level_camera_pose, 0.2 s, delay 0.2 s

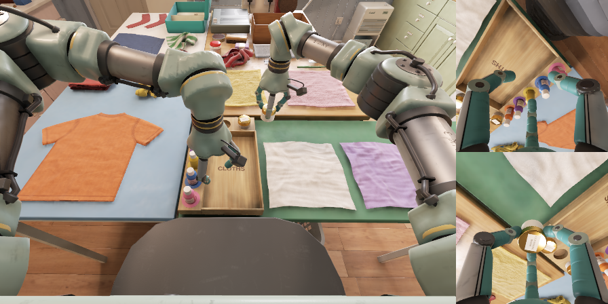R 142 442 533, 0 100 0, -96 0 -27, 42, tips 0 -28 146, 25 15 146, -26 14 146. L -40 414 278, -1 100 -1, -30 -1 -95, 62, tips 0 39 146, 34 -20 147, -34 -20 147. Base. Head 0 52. Camera 553, 0 79 62, 100 0 0
R536610383500600500404500473042t500500500i500500500m500500500 L490603319499600499470499405062t500500500i500500500m500500500 B500500500 E500500

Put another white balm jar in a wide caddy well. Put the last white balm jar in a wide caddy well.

R535610383500600500404500473027t500513495i484490493m516492494 L489603319499600500470499405062t500501500 B500501607
